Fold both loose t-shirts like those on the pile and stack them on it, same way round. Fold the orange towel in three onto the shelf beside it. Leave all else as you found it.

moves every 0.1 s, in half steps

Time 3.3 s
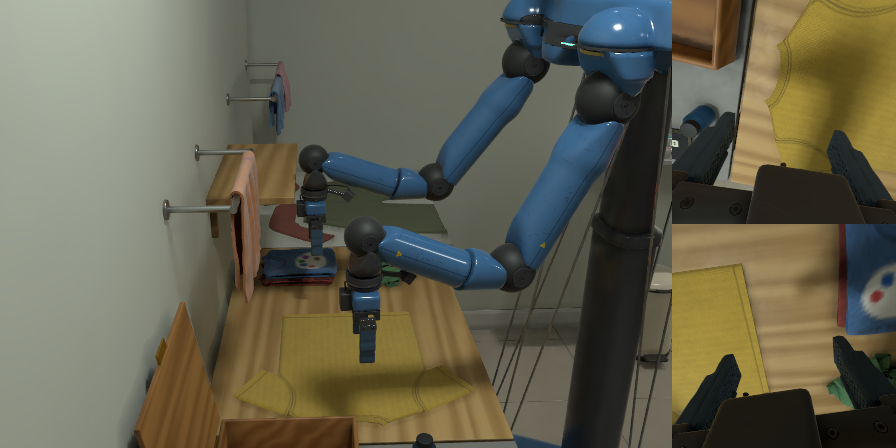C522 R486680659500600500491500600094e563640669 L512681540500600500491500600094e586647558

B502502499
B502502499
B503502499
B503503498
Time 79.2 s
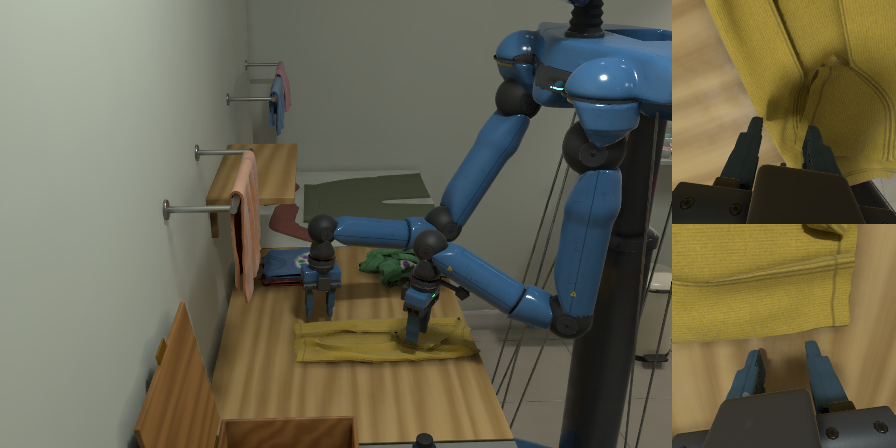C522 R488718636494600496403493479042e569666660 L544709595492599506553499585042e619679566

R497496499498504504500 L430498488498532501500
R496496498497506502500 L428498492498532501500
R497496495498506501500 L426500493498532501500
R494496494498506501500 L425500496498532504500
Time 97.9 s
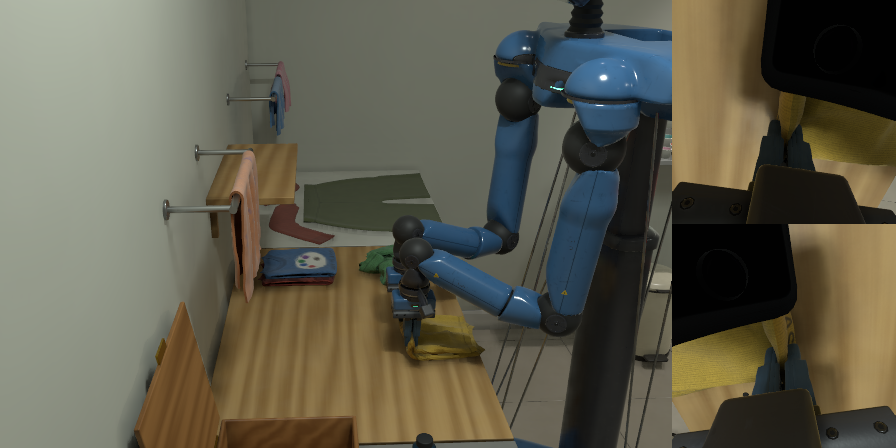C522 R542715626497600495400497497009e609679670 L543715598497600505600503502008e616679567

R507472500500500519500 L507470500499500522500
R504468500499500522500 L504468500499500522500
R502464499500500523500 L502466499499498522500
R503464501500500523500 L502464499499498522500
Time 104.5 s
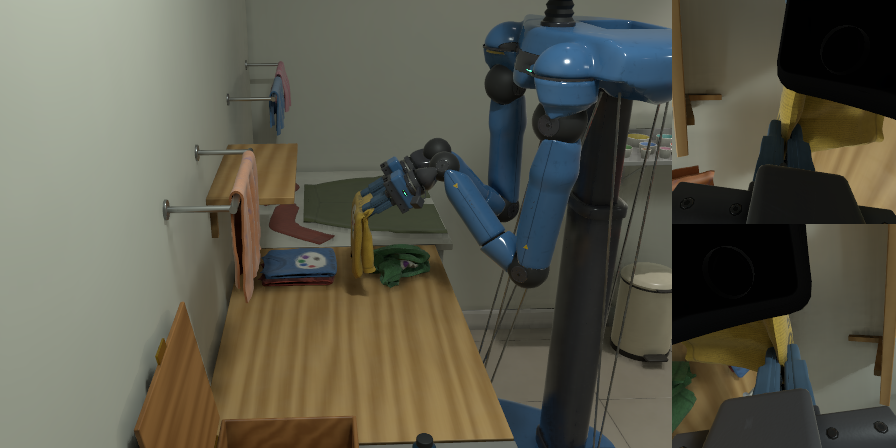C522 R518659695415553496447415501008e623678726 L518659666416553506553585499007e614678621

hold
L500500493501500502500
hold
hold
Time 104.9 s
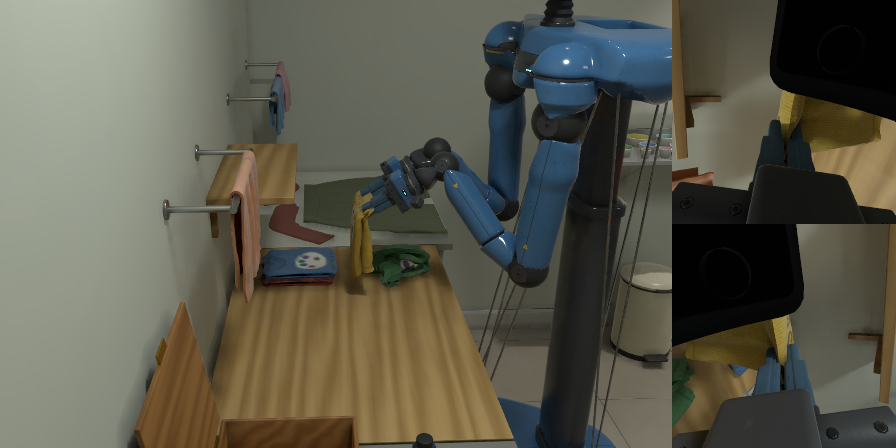C522 R518659694415553496447415500008e623678727 L518659666415553507553585499007e614678621

hold
hold
hold
hold
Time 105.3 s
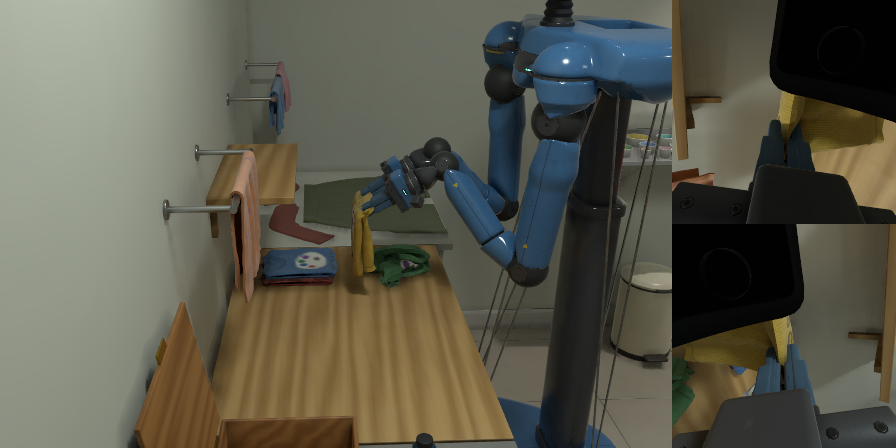C522 R518659695415553496447415501008e623678727 L518659667415553507553585499007e614678621

hold
L499498498
L501500502
L501500502
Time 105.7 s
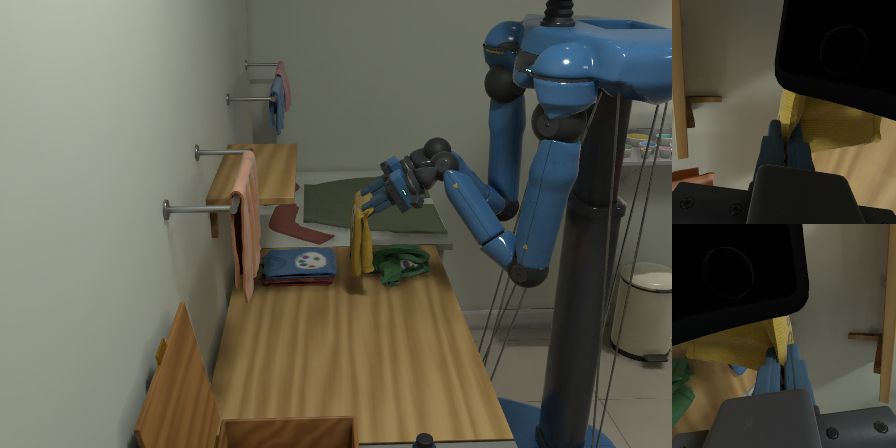C522 R518659695415553496447415501008e623678727 L518659667415553507553585499007e614678621

hold
hold
hold
hold
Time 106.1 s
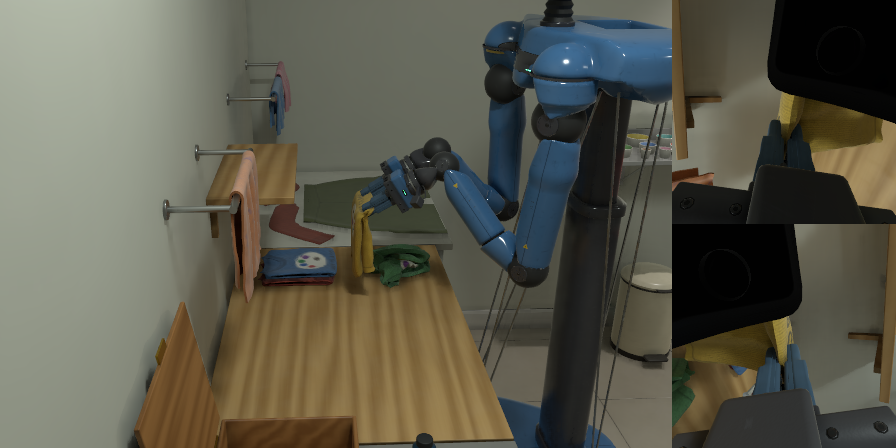C522 R518659695415553496447415501008e623678727 L518659667415553507553585499007e614678621

hold
hold
hold
hold
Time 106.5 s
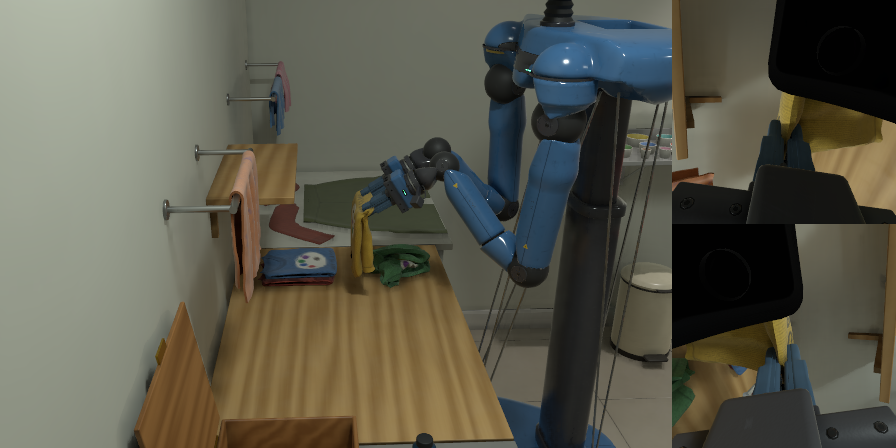C522 R518659695415553496447415501008e623678727 L518659667415553507553585499007e614678621

hold
hold
hold
hold
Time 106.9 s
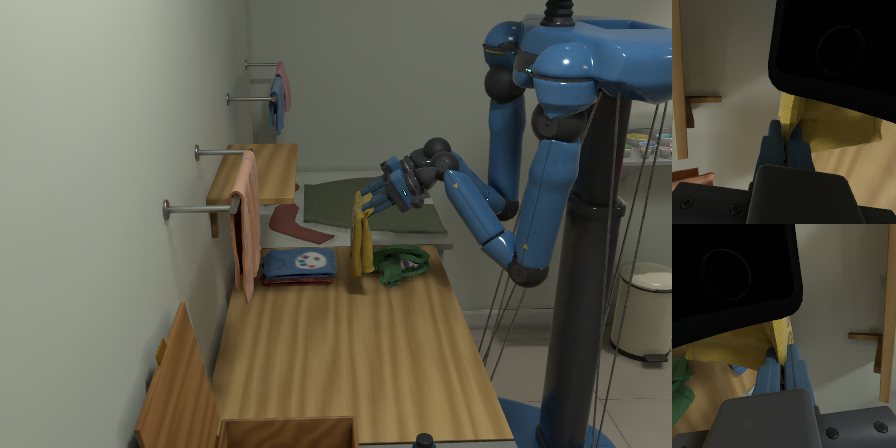C522 R518659695415553496447415501008e623678727 L518659667415553507553585499007e614678621

hold
hold
hold
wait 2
R492498510500500504500 L493498509500500504500
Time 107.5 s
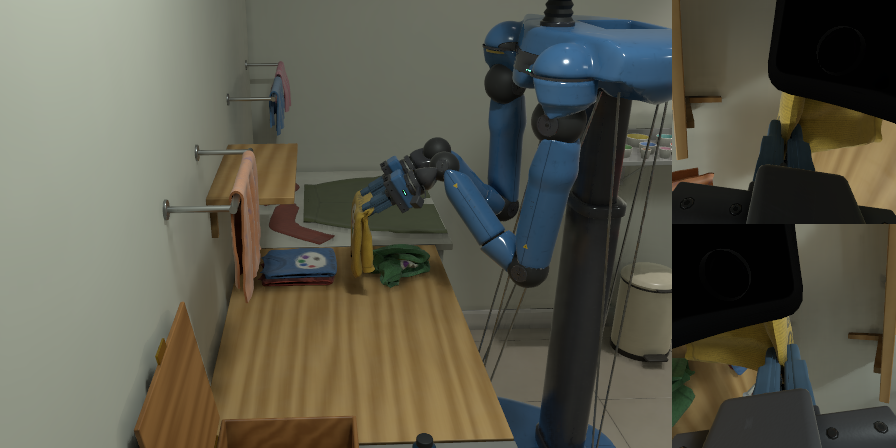C522 R518659695415553496447415501008e623678727 L518659667415553507553585499007e614678621

R485498521500498507500 L486498520500498507500
R480498529500498507500 L480498529499498510500
R475498532499498510500 L475498532500498512500
R470498535501498513500 L470498535500498512500
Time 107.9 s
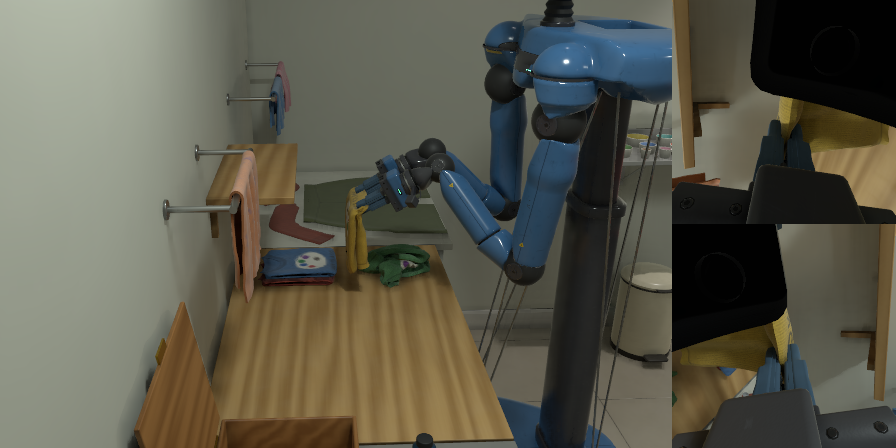C522 R514659700413548495452412500008e625678727 L514659672412547505547588500007e612678624

R464498538499498514500 L466496537501498513500
R460496538499498514500 L462496537500498516500
R457496537500498516500 L459498536499496517500
R453496535500498519500 L455498534499496517500
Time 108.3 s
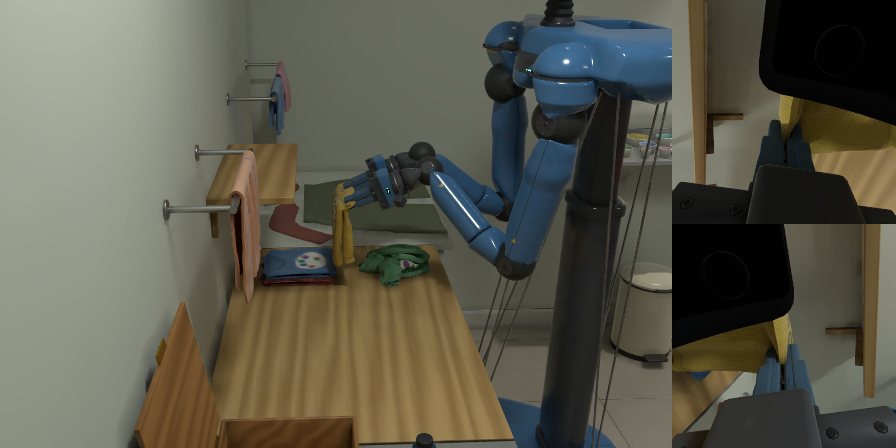C522 R505659709408538493462408499008e626678725 L505658680407537503537593501007e608677629

R450498533500498519500 L451498532501498518500
R448498529500498519500 L449498528501500518500
R447498528500500519500 L447500525500500519500
R447500525501502518500 L445500521500500519500
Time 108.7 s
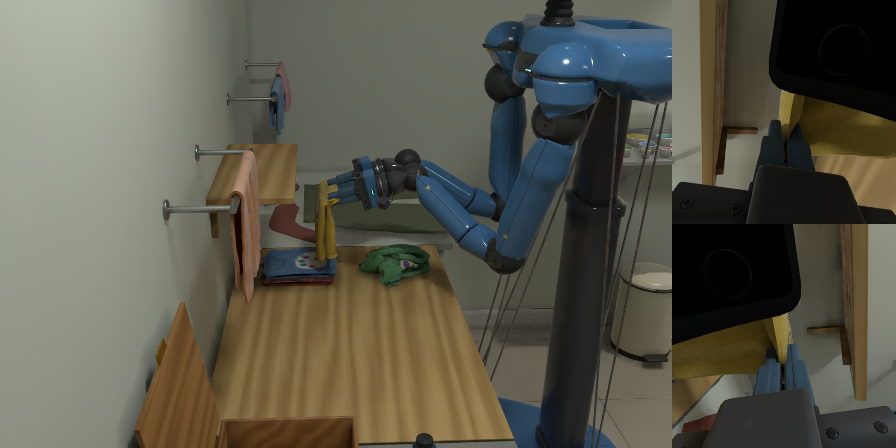C522 R493658715404525491475403499008e621679724 L494658687403525502525597501007e603675634

R447502520500500516500 L446502519499500517500
R448502518499500517500 L449504517499500517500
R452504517499500517500 L453502514499500514500
R456504512499500514500 L457502510501500513500
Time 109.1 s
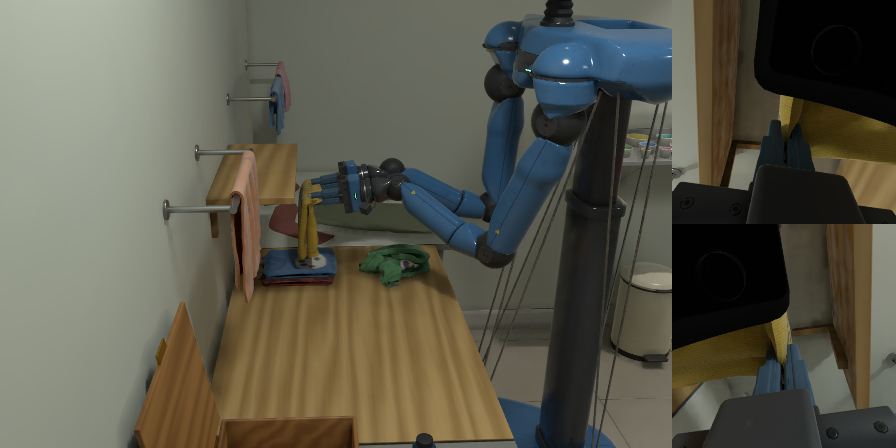C522 R481659719401513491487401500007e615679724 L482659691401513502513599500007e597673638

R461502509500502512500 L461502505500500512500
R466502506501502509500 L467502503499500510500
R474500504501500509500 L473502502501500509500
R488500503 L484502500
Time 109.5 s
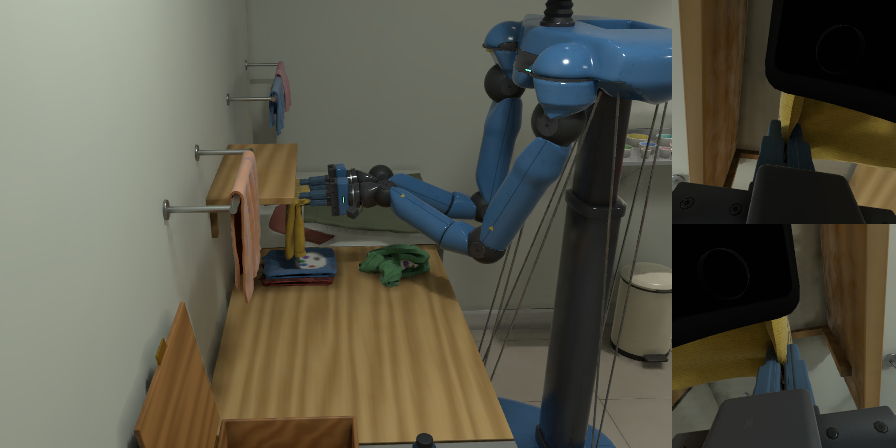C522 R474660721401507492493400500007e609678724 L475660692400507502507600500007e593671640

R497498502
hold
hold
L502498499
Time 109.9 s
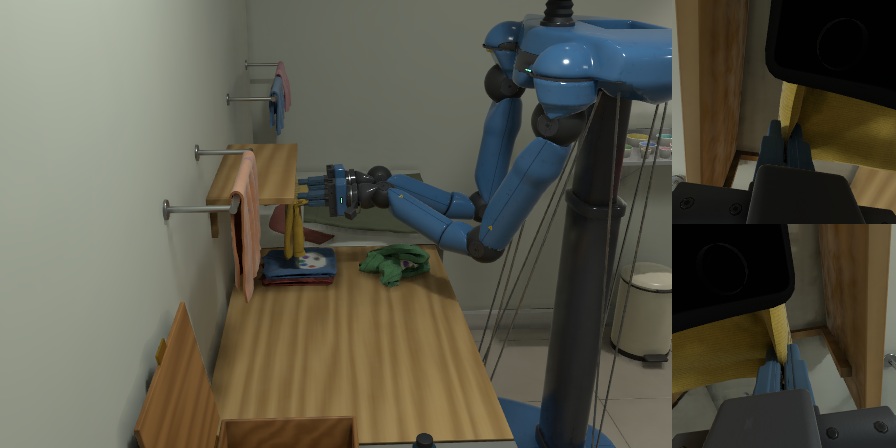C522 R473660721400505492495400500007e608678724 L474660693400505502505600500007e592671640

hold
hold
L501496497
hold
